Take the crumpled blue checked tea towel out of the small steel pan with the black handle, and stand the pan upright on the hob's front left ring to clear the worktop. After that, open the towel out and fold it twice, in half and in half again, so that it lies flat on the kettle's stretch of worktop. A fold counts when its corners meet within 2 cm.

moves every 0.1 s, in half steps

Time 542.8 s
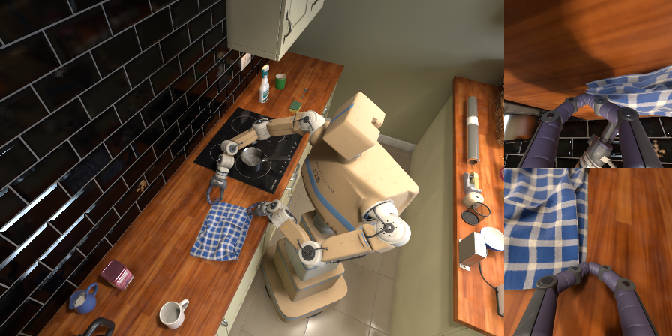C550 R458809445469575441406484530000t500495644i500505646e524743516 L508809436447572545435500424000t500505645i500495647e568751351

L513500494
hold
hold
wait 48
L507502493
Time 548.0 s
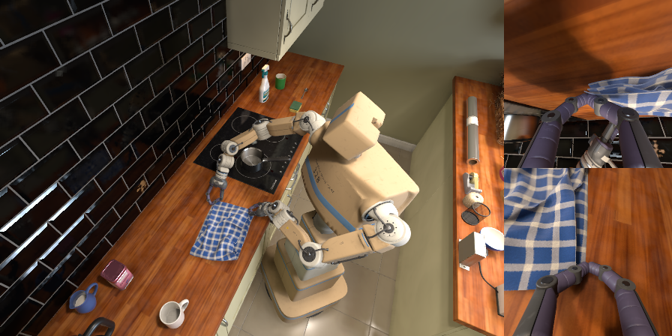C550 R458809445469575441406484530000t500495644i500505646e524743516 L509809436447572545435500424000t500505645i500495647e568751350

L509502489
L508502485
L508502485
L508502487i500538473
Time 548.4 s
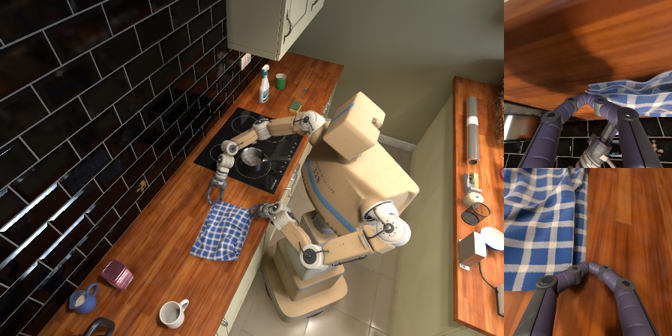C550 R458809445469575441406484530000t500495644i500505646e524743516 L510809434447572545435500424000t500505645i500495647e569752348

L508502487
L508502485
L506502487
L505502489
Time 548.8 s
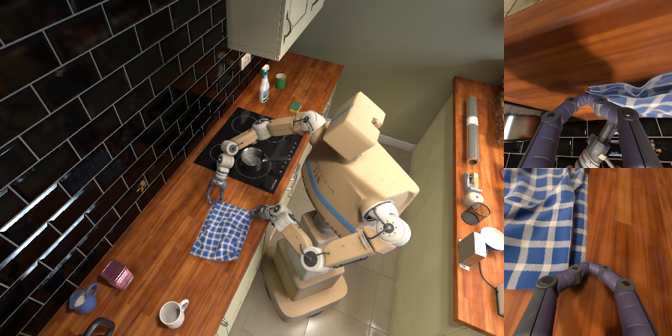C550 R458809445469575441406484530000t500495644i500505646e524743516 L511809432447572545435500424000t500505645i500495647e569752346

hold
hold
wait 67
L506496497
L506490497
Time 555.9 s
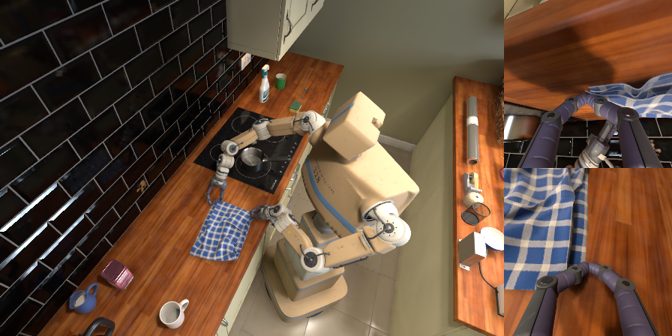C550 R458809445469575441406484530000t500495644i500505646e524743516 L512809432447572545435500424000t500505645i500495647e569752346

L508482499
L510476503
L514474502
L520474502
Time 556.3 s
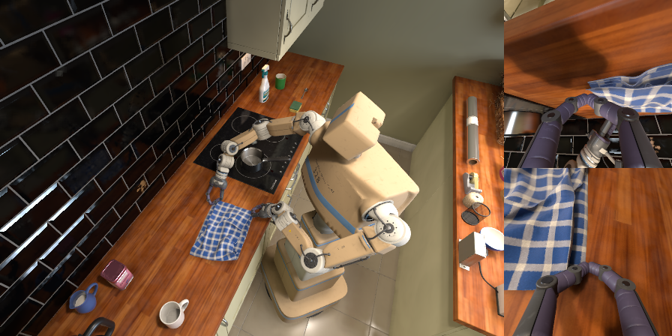C550 R458809445469575441406484530000t500495644i500505646e524743516 L513805432447572545435500424000t500505645i500495647e569752345

L526478497e497496492
L526480495t500480488i500531479
L518486496t500485492i500524485
Lt500490494i500517490
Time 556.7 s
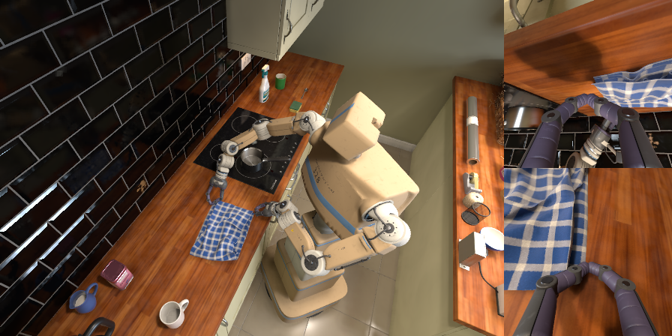C550 R458809445469575441406484530000t500495644i500505646e524743516 L517801432447572545435500424000t500505645i500495647e569752343

Lt500496497i500509495
Lt500500499i500503498
hold
R500496500 Lt500499499i500503498
R498488502e490488499
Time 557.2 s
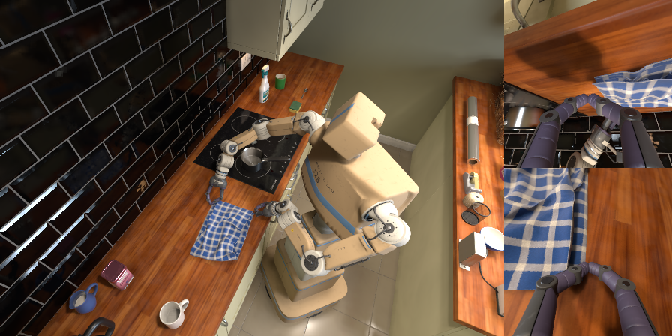C550 R458809445469575441406484530000t500495644i500505646e524743516 L517801432447572545435500424000t500507645i500494647e569752343

R499476506
R503464510
R512458513
R518458514
